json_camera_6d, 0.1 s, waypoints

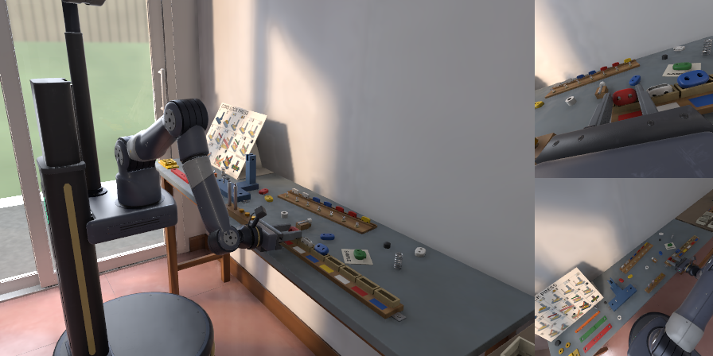R 72 154 1183, 83 -4 56, 54 27 -79, 43. Base. Camera 570, 2 -95 -32
{"arm": {"position": [0.072, 0.154, 1.183], "rotation": [0.122, -0.961, -0.249, 0.544, 0.275, -0.793], "gripper": 0.043}, "base": [0.000, 0.000, 0.000]}

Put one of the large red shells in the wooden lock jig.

{"arm": {"position": [0.071, 0.157, 1.184], "rotation": [0.127, -0.961, -0.246, 0.551, 0.275, -0.788], "gripper": 0.046}, "base": [0.000, 0.000, 0.000]}
